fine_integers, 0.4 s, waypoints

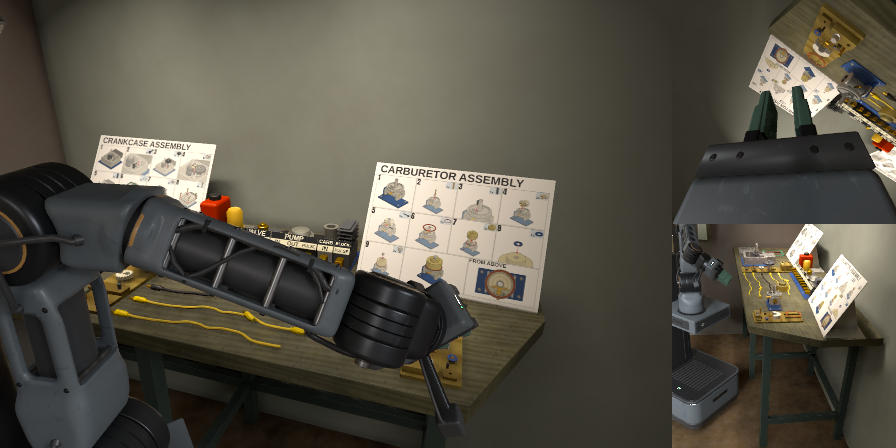R 457 -154 198, 82 26 -51, -57 48 -66, 22. Base. Camera 92 -457 514, 50 78 -37, 85 -53 2
45692,-15446,19760,-12011,17594,-3431,2191,0,0,0

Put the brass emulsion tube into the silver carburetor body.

47428,-12199,17590,-17075,15863,-4157,2191,-3,0,-4
